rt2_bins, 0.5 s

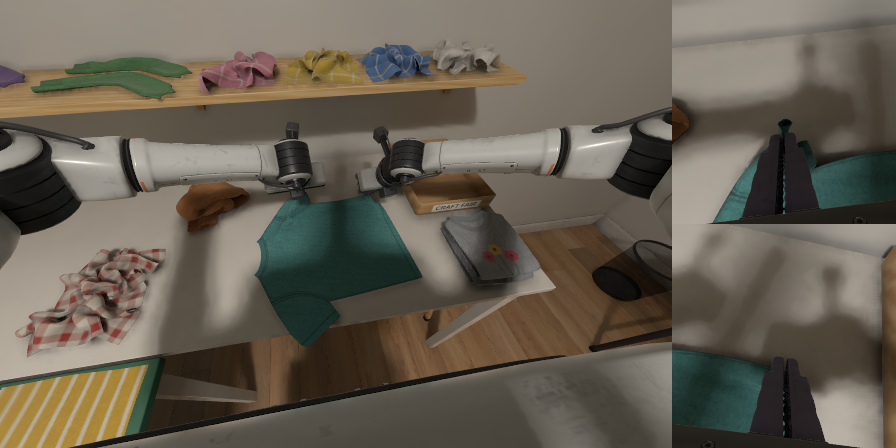R 623 -183 829, 58 5 -81, 8 -100 0, 3. L 630 25 857, 62 5 -78, 8 -100 0, 3. Base. Head -9 51. Camera 145 -12 1286, 62 -10 -78, -15 -99 0

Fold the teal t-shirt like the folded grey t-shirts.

0 115 127 136 129 107 127 253 100 126 144 129 112 127 253 128 128 128 128 128
